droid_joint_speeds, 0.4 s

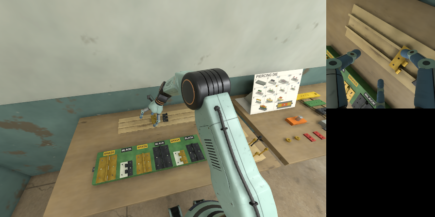R joints -7 43 82 35 51 73, 566 183 920, -1 46 -89, 0 -89 -46, 103, tips 0 -59 146, 51 30 147, -52 30 147. Torso joints 285. Base. Head -12 46. Camera 51 194 1538, 68 -14 -72, -20 -98 0

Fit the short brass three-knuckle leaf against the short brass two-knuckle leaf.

[0.07, 0.16, -0.28, -0.06, 0.13, 0.03, 0.28, 0.000, 0.000, 0.000, 0.000, 0.000, 0.000, 0.000, 0.000, 0.000, 0.000, 0.000, 0.000, 0.000, 0.00, 0.00]
